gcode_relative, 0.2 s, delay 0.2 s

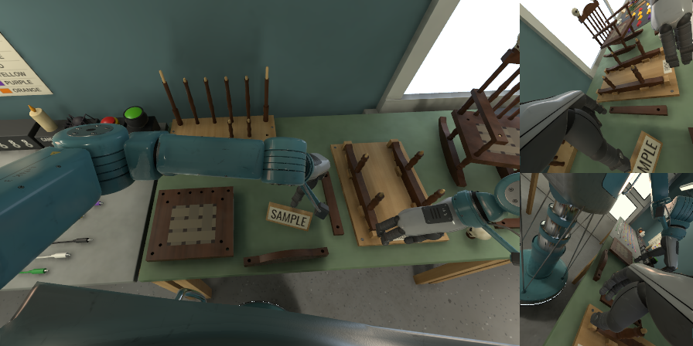R 327 -272 876, 1 1 -100, -2 100 1, 35, tips 15 22 125, 24 72 126, 7 71 126. L 415 -71 902, -1 2 -100, -82 57 2, 60, tips 15 3 125, 18 -99 126, 6 -45 90. Base. Camera 122 8 1399, 55 6 -84, 11 -99 0

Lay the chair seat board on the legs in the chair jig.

T2 G91 G1 X0.0 Y0.0 Z0.0 A0.0 B0.0 C0.0 S71.4
T2 M100 (middle) 0.1 0.0 -3.2
